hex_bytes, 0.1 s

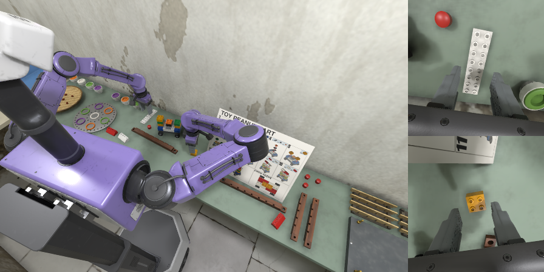R -56 831 568, 0 100 0, -23 0 -97, 46. L -348 837 839, 0 100 0, -86 0 51, 46. Base. Camera 896, 0 79 61, 100 0 0

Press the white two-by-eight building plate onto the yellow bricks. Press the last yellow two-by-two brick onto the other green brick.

80080587080080080083E7FF80187680080080083D800800800
